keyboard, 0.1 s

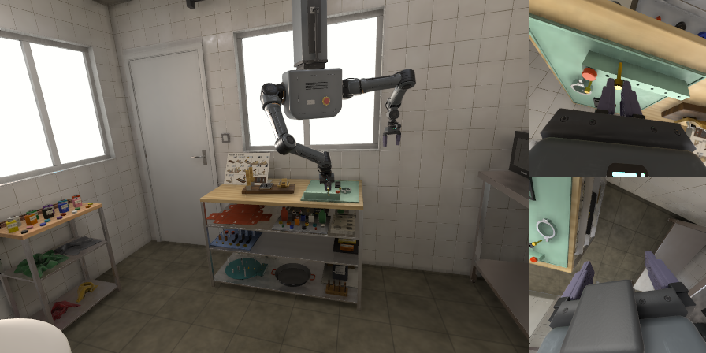R 885 317 1915, 0 100 0, 98 0 21, 94. L 393 559 1740, 19 86 46, -97 9 24, 15. Base. Camera 655, -2 25 97, 100 7 0

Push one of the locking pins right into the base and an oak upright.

L> a21 r8 s1 k1 q5 l5 x15
